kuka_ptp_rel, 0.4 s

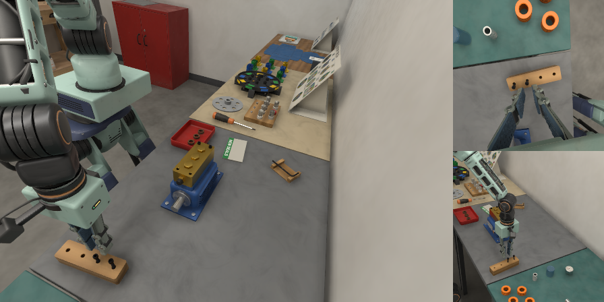R joints 55 40 7 99 -5 42 -142, 364 -389 80, 1 1 -100, -99 -12 -1, 21. Torso joints 388. Base. Camera 651 -516 541, -22 73 -64, 92 37 10

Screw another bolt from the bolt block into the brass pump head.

PTP_REL {A1 0.61, A2 0.98, A3 0.03, A4 -1.64, A5 -0.06, A6 0.70, A7 -0.66}
